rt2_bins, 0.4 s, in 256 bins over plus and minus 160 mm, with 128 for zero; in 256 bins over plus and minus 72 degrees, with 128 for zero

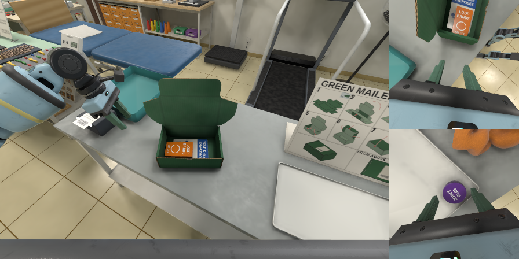R 161 -569 42, 0 0 -100, -87 -49 0, 77. L 537 235 182, 0 -34 -94, -100 1 -1, 44. Base. Head 0 49. Camera 171 0 554, 66 0 -75, 0 -100 0

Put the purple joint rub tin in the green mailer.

0 128 127 114 128 128 128 145 128 128 128 128 128 128 152 128 128 128 128 128
